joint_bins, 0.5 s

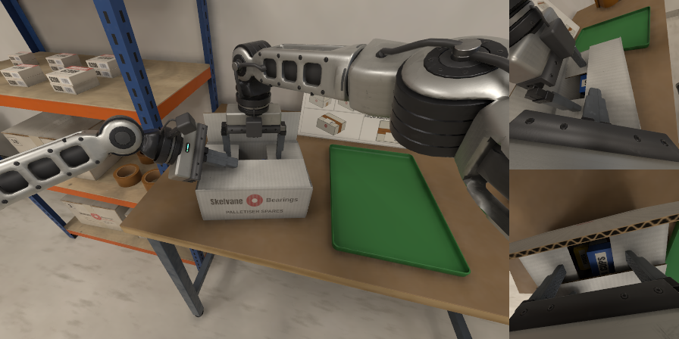R joints 100 -11 -111 41 -66 83 41, 538 57 110, 0 0 -100, 14 -99 0, 110. L joints 55 57 -59 112 93 -41 115, 482 100 126, 37 -77 -52, -82 -1 -57, 0. Torso joints 327. Base. Head 6 41. Camera 123 9 428, 75 8 -66, 11 -99 0

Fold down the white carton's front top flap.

179 157 122 190 117 94 157 87 127 128 128 127 128 129 127 1 128 128 128 128 128 128
